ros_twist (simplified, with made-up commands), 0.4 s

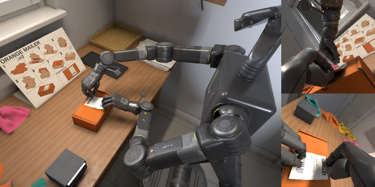R 623 53 108, 5 13 -99, 35 93 14, 0, tips 14 39 124, 21 48 125, 4 49 125, -12 51 122, -28 53 109. L 541 53 97, 81 13 -57, -56 -9 -82, 0, tips 16 -39 124, 22 -50 125, 4 -52 125, -13 -46 121, -27 -49 109. Base. Camera 219 607 856, 17 -67 -73, -93 -34 10

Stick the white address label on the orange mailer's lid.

right_twist: {linear: {x: -0.001, y: 0.006, z: -0.047}, angular: {x: 0.00, y: 0.01, z: 0.02}}
right_gripper: {position: 0.000}
right_thumb: {thumb_x: 0.000, thumb_y: 0.000, thumb_z: 0.000}
right_index: {index_x: 0.001, index_y: 0.003, index_z: 0.000}
right_middle: {middle_x: 0.000, middle_y: 0.000, middle_z: 0.000}
right_ring: {ring_x: 0.000, ring_y: 0.000, ring_z: 0.000}
right_little: {little_x: 0.000, little_y: 0.000, little_z: 0.000}
left_twist: {linear: {x: -0.001, y: 0.000, z: 0.001}, angular: {x: 0.00, y: 0.00, z: 0.00}}
left_gripper: {position: 0.000}
left_thumb: {thumb_x: 0.000, thumb_y: 0.000, thumb_z: 0.000}
left_index: {index_x: 0.000, index_y: 0.000, index_z: 0.000}
left_middle: {middle_x: 0.000, middle_y: 0.000, middle_z: 0.000}
left_ring: {ring_x: 0.000, ring_y: 0.000, ring_z: 0.000}
left_little: {little_x: 0.000, little_y: 0.000, little_z: 0.000}
cmd_vel: {linear: {x: 0.000, y: 0.000}, angular: {z: 0.000}}
